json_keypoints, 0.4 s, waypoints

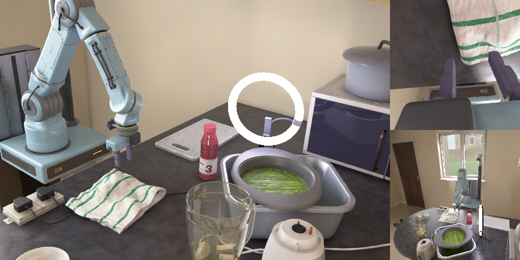R 463 38 92, 0 0 -100, 7 -100 0, 44. Camera 1324 -762 716, -54 73 -41, 80 61 3
{"arm": {"points": [463.2, 37.9, 212.3, 460.4, 70.4, 92.4, 464.9, 6.5, 92.1]}}

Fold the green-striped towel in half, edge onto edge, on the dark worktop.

{"arm": {"points": [473.8, 9.6, 187.2, 470.8, 42.1, 67.4, 475.4, -21.7, 67.0]}}
